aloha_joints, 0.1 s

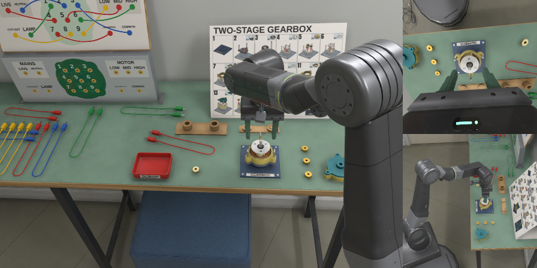R joints -12 32 80 0 67 34, 564 37 116, 0 0 -100, 38 92 0, 60. Torso joints 405. Base. Camera -88 352 861, 68 -15 -71, -29 -95 -8
[-0.203, 0.565, 1.403, 0.001, 1.176, 0.592, 0.55, 0.405, 0.000, 0.000, 0.000]

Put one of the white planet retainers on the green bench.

[-0.203, 0.570, 1.408, 0.001, 1.166, 0.592, 0.55, 0.405, 0.000, 0.000, 0.000]
